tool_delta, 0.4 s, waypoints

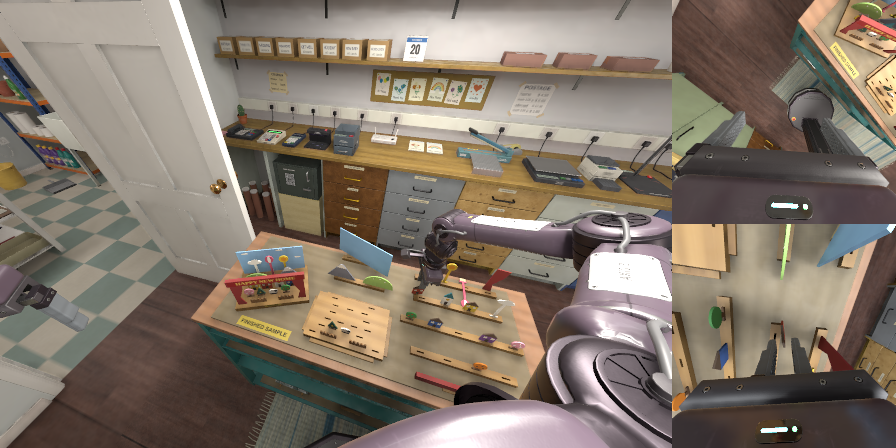R 303 680 457, 1 100 6, 8 -6 99, 20. L -450 346 138, 0 100 0, 93 0 37, 110. Base. Head -22 42. Camera 777, 0 67 75, 100 0 0

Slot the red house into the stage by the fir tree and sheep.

R499498529500500498500 B500500500
